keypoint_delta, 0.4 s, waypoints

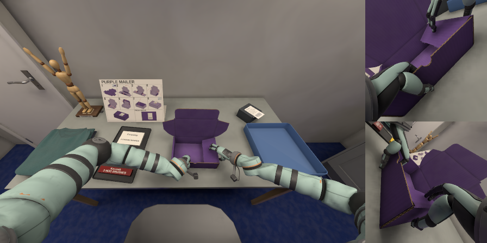R 180 624 325, -19 91 36, -64 -39 66, 61, tips 13 4 104, 18 77 105, 4 77 104. L 31 671 273, 17 98 -7, -17 -4 -98, 0, tips 13 -34 105, 16 -44 105, 3 -42 103. Base. Head 0 45. Camera 685, 0 74 67, 100 0 0

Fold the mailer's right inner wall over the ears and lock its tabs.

R498502505502498501503504492t500504500i500496500m499499501 L499509500498500493499500502t503470484i500516492m501508497 B500500500 E500501
